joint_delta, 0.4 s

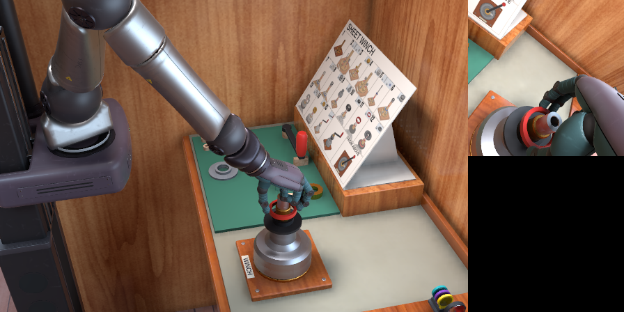R joints 66 41 40 124 8 -9 -49, 457 -153 180, 2 0 -100, 100 0 2, 52, tips 15 12 124, 24 78 125, 6 79 125, -10 41 58, -22 41 52. Torso joints 801. Base. Camera 206 -1041 954, 14 81 -57, 98 -19 -3

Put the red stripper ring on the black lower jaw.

R481497485497507499500486t501508499i500496500m500496500r500499501l500500500 B500500500
